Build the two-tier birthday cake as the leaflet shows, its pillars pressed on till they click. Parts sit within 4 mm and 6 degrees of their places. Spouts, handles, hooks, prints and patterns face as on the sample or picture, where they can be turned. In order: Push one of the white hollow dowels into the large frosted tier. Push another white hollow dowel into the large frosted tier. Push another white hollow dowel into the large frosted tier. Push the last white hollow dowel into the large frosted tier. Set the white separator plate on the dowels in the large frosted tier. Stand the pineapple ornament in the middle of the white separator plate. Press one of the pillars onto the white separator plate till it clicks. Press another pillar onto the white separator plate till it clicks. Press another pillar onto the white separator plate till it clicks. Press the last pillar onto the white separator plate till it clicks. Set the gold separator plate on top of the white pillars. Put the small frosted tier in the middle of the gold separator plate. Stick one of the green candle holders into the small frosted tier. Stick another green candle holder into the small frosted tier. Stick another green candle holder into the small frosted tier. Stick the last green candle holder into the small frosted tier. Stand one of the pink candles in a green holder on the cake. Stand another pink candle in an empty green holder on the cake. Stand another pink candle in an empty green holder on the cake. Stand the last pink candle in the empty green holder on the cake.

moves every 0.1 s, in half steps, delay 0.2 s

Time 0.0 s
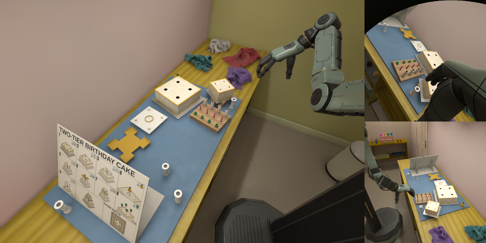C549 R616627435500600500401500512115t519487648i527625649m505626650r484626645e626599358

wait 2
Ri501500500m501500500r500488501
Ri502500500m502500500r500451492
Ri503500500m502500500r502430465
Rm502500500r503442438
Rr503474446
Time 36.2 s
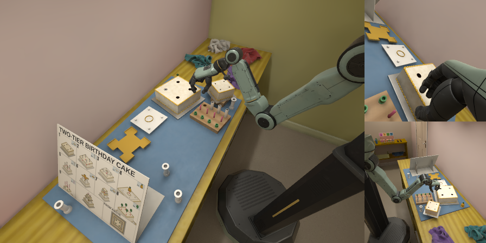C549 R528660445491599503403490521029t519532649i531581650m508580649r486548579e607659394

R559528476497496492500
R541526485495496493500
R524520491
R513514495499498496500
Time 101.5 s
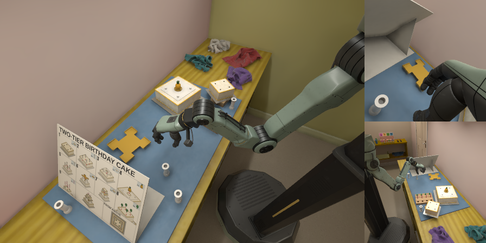C549 R485660355494600504407493535048t519522649i531590650m508590650r487548580e587655358

R494536443497490499500
R497528463497492499500
R499518479497494499500
R501510491498496501500
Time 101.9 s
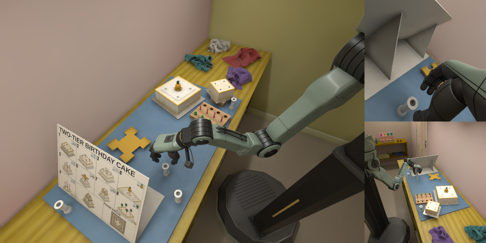C549 R484668340495600502404495527048t519522649i531590650m508590650r487548580e589656353

R499504498
hold
R500500500
hold
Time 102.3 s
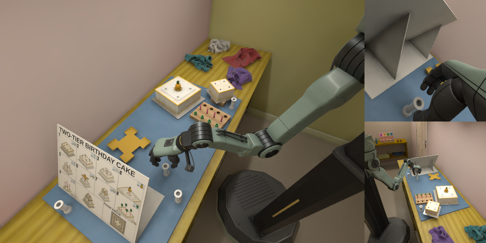C549 R484670338495600501403495525048t519522649i531590650m508590650r487548580e590656353

R502506499t500504499i500497499m500497500
R502520499499500498500t500505499i499497500m500499500
R503534501t500502500i500499500
R501542502m500499500
R500538500t500504500i500498500m500497500r500500499
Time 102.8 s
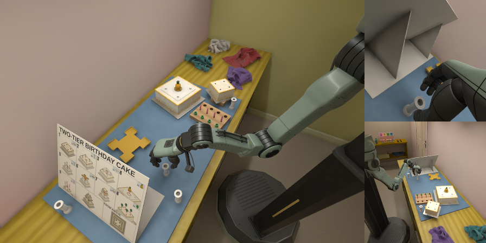C549 R484671338495600501403495525045t519524649i531588650m508588650r487548580e590657353

R500528500t500501500i500499500m500500501r500501500
R500516500m500500501r500500501
R500506500t500498500m500501500r500500501
Rm500500499
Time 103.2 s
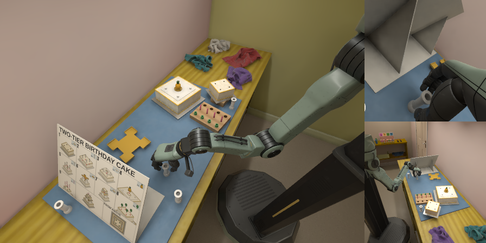C549 R484680338496600501403496525040t520527649i531586650m508586650r487549579e593658354

hold
hold
Rt500503500i500497500m500497500
Rt500505500i500495500m500496500
Rt500505500i500495500m500496500
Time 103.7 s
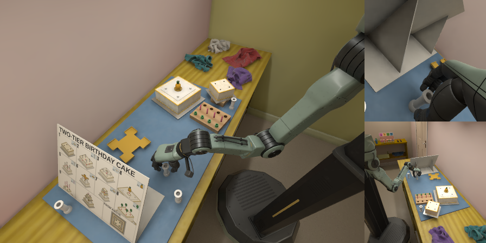C549 R484681338496600501403496525042t519526649i531586650m508587649r487548580e593658354

Rt500504500i500495500m500496500
Rt500504500i500495500m500496500
Rt500504500i500495500m500496500
Rt500504500i500495500m500496500
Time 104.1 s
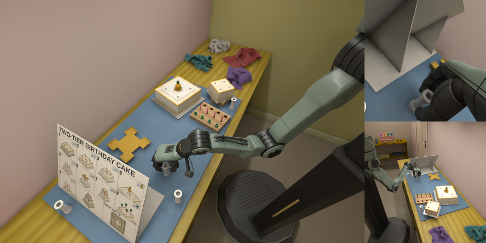C549 R484681338496600501403496525032t520531649i531581650m508582649r487548580e593658354

Rt500504500i500495500m500496500
Rt500504500i500495500m500496500
Rt500504500i500495500m500496500
Rt500505500i500494500m500496500
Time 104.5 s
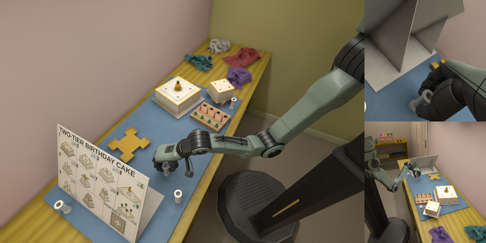C549 R484681338496600501403496525020t520536649i531573650m508576650r487548580e593658354

Rt500502500i500499500m500496500
Rt500500499m500496500
Rm500495500
Rt501512497i499492498m500497498r500500498
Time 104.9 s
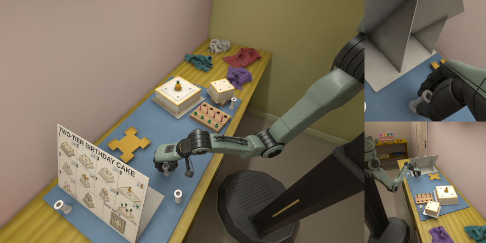C549 R484681338496600501403496525014t519538649i531571651m508572650r487548580e593658354

Rt502522493i498488496m499494496r500500496
R500492500t502521494
R500474500t502522493i497488496m499492497r500500496
R499452509t503522493r500500497
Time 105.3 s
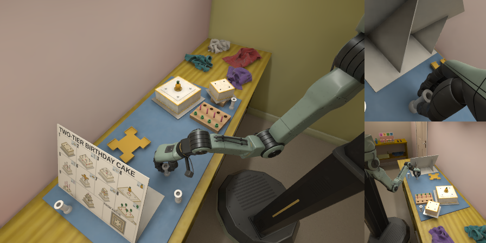C549 R484681338496600501403496525010t519540648i532569650m508570649r487549577e593658354

R499434526500502500500i497487496m500492497r500500497
R497428550t503522492i497486494m500492496r500500497
R495430572500502500500t503524491i497485494m500491495r500501497
R496440589t504526491i497484494r500501497
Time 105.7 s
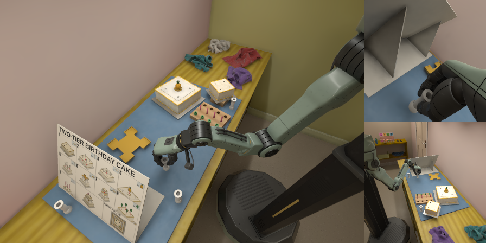C549 R484670341496600501403496526009t519541648i531570651m507570649r487549573e590657354

R495450598500502500500t504527490m500490496r500501497
R494458600t504529489i496483493m500489495r500501497
R495464602499502498500
R495468604502504499500r500502499
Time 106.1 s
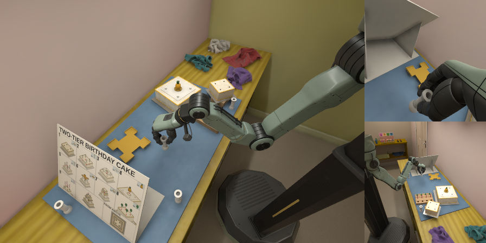C549 R483657361496600501404496527009t519542648i532569650m508570649r487550569e584654360

R495474604
R494478606
R495480608500502500500
R494484606
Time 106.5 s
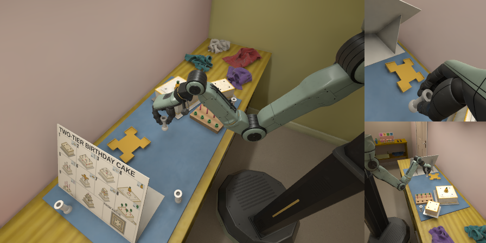C549 R481651384496600501404496528009t519542648i532569650m508570649r487552568e579651370

R494488606
R494490606502502499500
R495492608
R495494608501502502500
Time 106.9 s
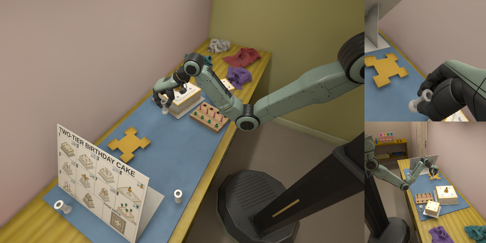C549 R480647408496600501404496529009t519542648i532569650m508570649r487552568e575647382

R495496608501502502500
R495500608
R495504608500504500500
R496508606
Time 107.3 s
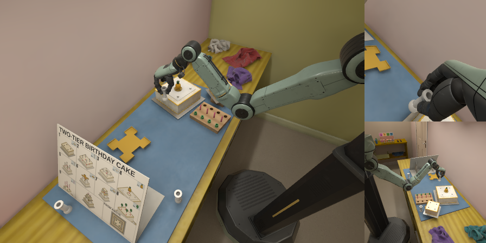C549 R478646432496600501405496530009t519542648i532569650m508570649r487552568e573642394

R495512602503502501500
R496514589503502501500
R498516569
R496514548501502502500
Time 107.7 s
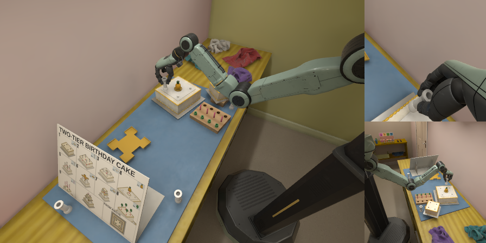C549 R477649456497600501405497532009t519542648i532569650m508570649r487552568e572634406

R497510527501502502500
R498506513t505528489i496482493
hold
hold
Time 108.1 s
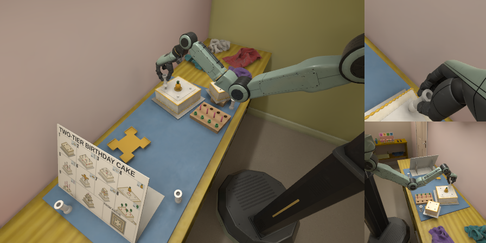C549 R477651465496600501406496533009t519542648i532569650m508570649r487552568e571631412

hold
hold
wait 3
R500510500
R500520500501500502500
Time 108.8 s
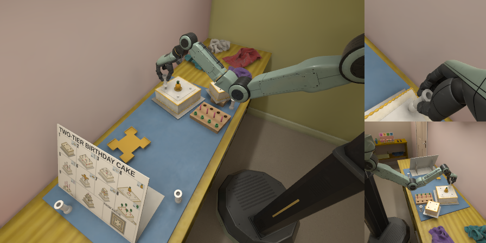C549 R477652465496600501406496533009t519541648i532569650m508570649r487552568e572631412

R500522500
R500518500
R500522500t506529489i495481492
R502526499
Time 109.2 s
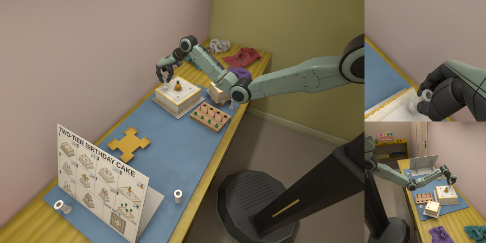C549 R476655465495600502406495533009t519541648i532569650m508570649r487552568e573632411

R500528500
R500536500
R500544500t503529488i496484494
R500548500
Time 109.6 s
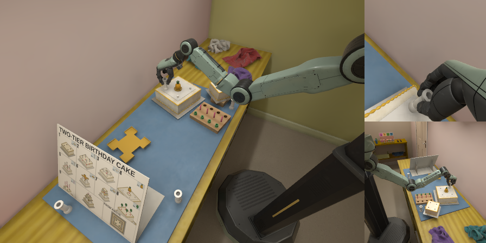C549 R476658465494600502406494533009t519541648i532569650m508569649r487552568e573633411

R500548500
hold
hold
R500534500
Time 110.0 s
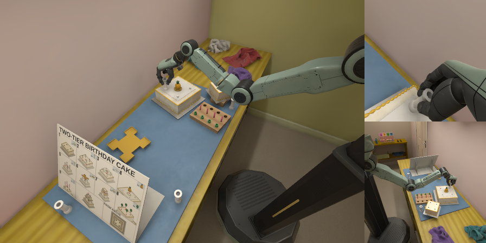C549 R476658465493600503406493533008t519542648i532569650m508570648r487552568e574634410

R500522500
R500510500
R500498500
R500494500
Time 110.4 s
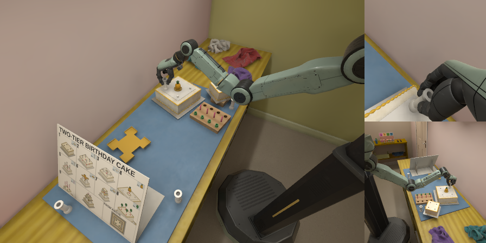C549 R476658465494600502406493533008t519542648i532569650m508570648r487552568e574634410

R500490500
hold
hold
hold
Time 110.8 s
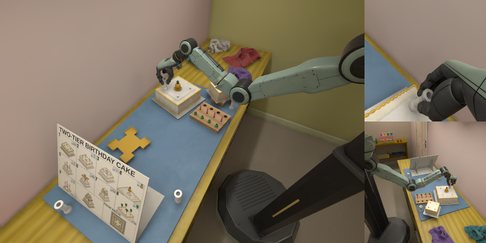C549 R476658465495600502406495533009t519542648i532569650m508570649r487552568e573633411

hold
R500500500t502515495i498492497m499494497
R502502499t499500500i500499500m500499500
R502504499t500499500i500501500m500501500
R500504500
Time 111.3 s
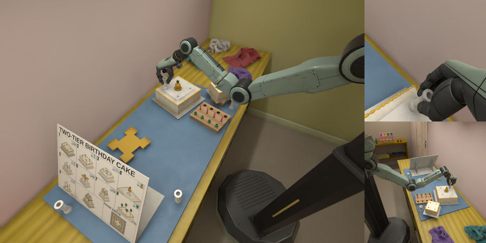C549 R476657465495600502406495533009t519541648i532569650m508570649r487552568e573633411

Rt500500499i500501500m500501500
Ri500501500m500502500
R500498500t500496500i499505500m500506500r500500501
R500494500t501491500i499512499m500511500r500498505
R500480500t501489501i499512499m500512501r500497508
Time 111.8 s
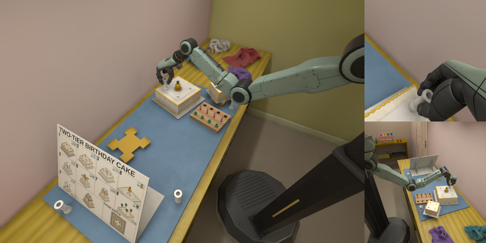C549 R476658465495600502406495533014t518539648i533572651m508572649r487552568e573633411

R502464499t501490501i499511500m500510501r500497508
R501452497i499505500r500499506
R501448496500502500500m500502500r500500504
R503456478500508500500r500500502
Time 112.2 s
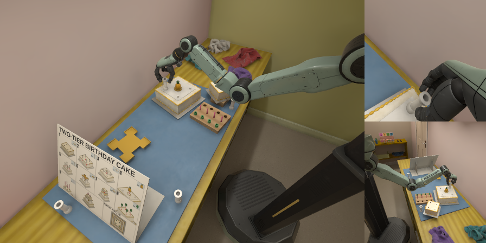C549 R476654465495600502406495533038t519528649i531585650m508585650r487549576e572632411

R505466456500510500500
R510476428499510498500
R511482409499510498500
R512490400499510498500
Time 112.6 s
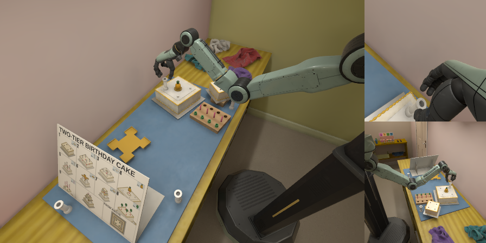C549 R477644460495600502407494537042t519525649i531587650m508587650r487549579e571632409

R513494395500508500500
R515498395499508498500
R515502395497508499500
R513506395497506499500
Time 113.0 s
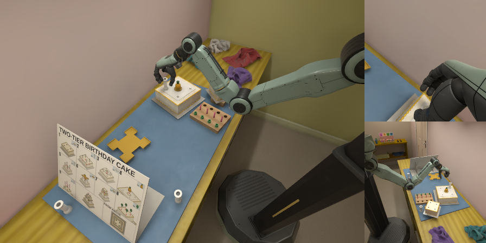C549 R480641439495600503410494544042t519525649i531587650m508587650r487548579e572639397

R514508393499506498500
R514508393499506498500
R512510393499504498500
R513512395499504498500
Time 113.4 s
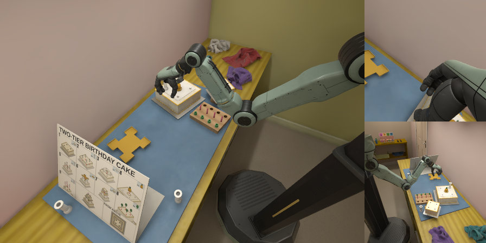C549 R483642416495600503413494549042t519525649i531587650m508587650r487548579e574645384

R513514397499506498500
R513514397499506498500
R513516397499506498500
R513516397500506500500
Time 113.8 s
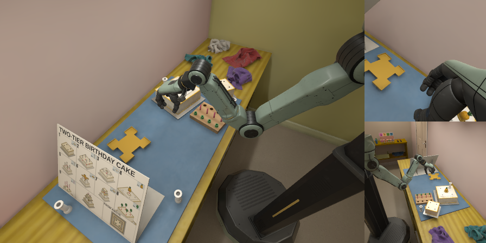C549 R486644395495600503415495552042t519525649i531587650m508587650r487548579e577649372

R513518397500504500500
R513522397497504499500
R513522397497506499500
R514524399499506498500
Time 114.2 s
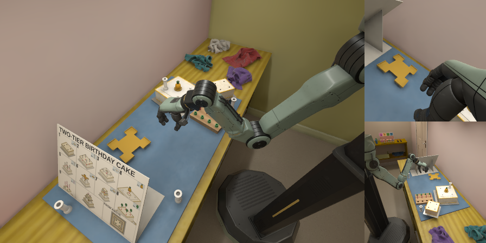C549 R489648370496600504418494557042t519525649i531587650m508587650r487548579e581652360

R514526399500506500500
R512528400500506500500
R512530400499506498500
R513532402497506499500
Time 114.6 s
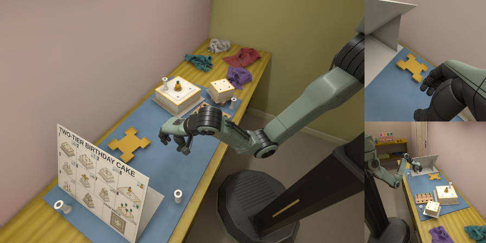C549 R493653347496600503421495561042t519525649i531587650m508587650r487548579e584653349

R512536404498508501500
R511540409500508500500
R511540415500508500500
R509536433498506501500
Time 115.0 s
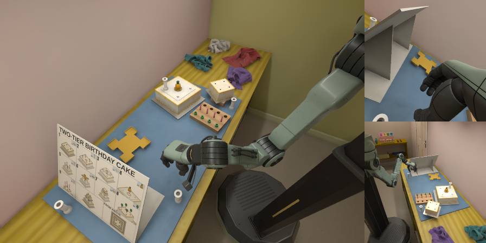C549 R495661325496600503424495565042t519525649i531587650m508587650r487548579e587652340

R507530455498504501500
R503520473497504499500
R502512487
R502506493
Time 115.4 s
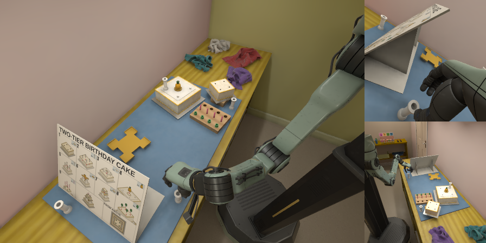C549 R498669310496600504428495569042t519525649i531587650m508587650r487548579e588651333

hold
hold
hold
hold
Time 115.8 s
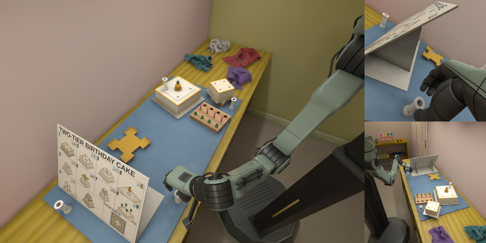C549 R498670308497600503429496570042t519525649i531587650m508587650r487548579e588651333

hold
R501500502
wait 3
R501514502
R501530502
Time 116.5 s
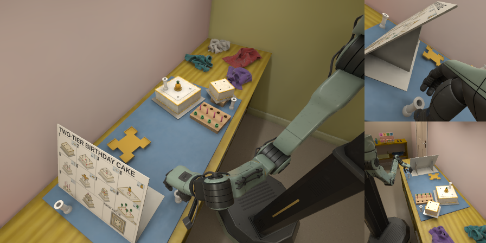C549 R498670308497600503429496570042t519525649i531587650m508587650r487548579e589651333

R503540501
R503542501
R501534502
R500520500501500502500
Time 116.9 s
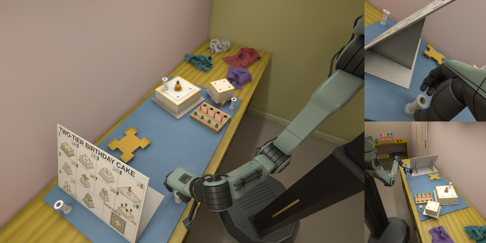C549 R498676308497600503429496570042t519525649i531587650m508587650r487548579e590652334

R500510500
hold
hold
Rt500503500i500498500m500498500
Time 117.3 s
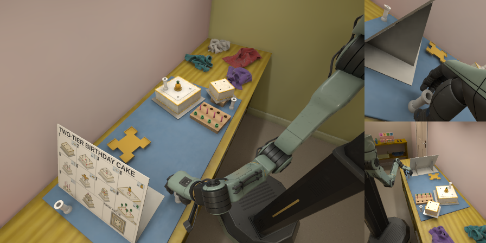C549 R498681309497600503429495570042t519525649i531587650m508587650r487548579e592653335

Rt500506500i500495500m500495500
Rt500506500i500495500m500495500
Rt500505500i500495500m500495500
Rt500505500i500495500m500495500
Rt500505500i500495500m500495500
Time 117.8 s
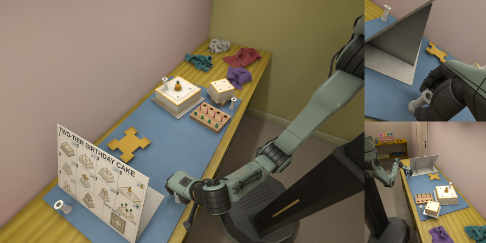C549 R498681309496600503429495570033t520530649i531582650m508583650r487548579e592653335

Rt500505500i500495500m500495500
Rt500505500i500495500m500495500
Rt500505500i500495500m500495500
Rt500505500i500495500m500495500
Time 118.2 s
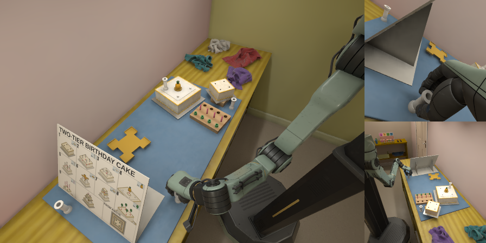C549 R498681309496600503429495570023t520535649i531577650m508577650r487548579e592653335

Rt500500499i500499500m500495500
Rm500495500
Rt501513496i499494498m500496498r500500499
Rt502524493i498489497m499493496r500500496
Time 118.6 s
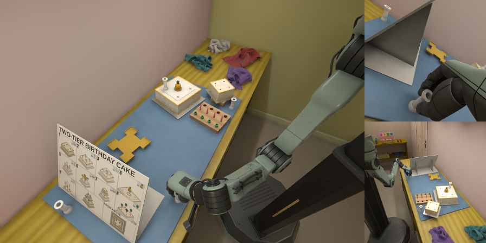C549 R498681309496600503429495570014t519539649i531572650m508571650r487548579e592653335

R500498500t501522494
R500482500t502522493i498488496m499491495r500500496
R500460500r500500497
R502438499r500500497
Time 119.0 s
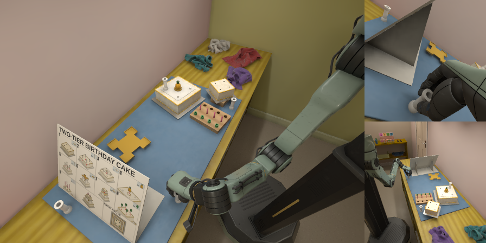C549 R498681309496600503429495570010t519542648i531572650m507571650r487549576e592653335

R502424499r500501497
R500428500t503523492i497488495m500490495r500501497
R500442500t503525491i497486495m500488495r500501497
R500460500t503527489m500487494r500501497
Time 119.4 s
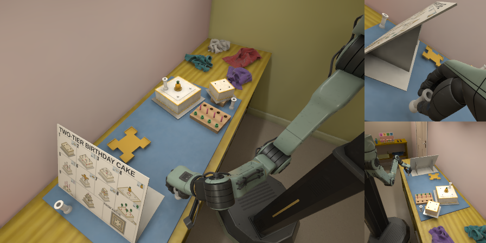C549 R498668309496600503429495570010t519542648i531571650m507570649r487549572e589651333

R500478500t504528489i497485494
R500490500r500501498
Rr500501499
R500500500t504529488
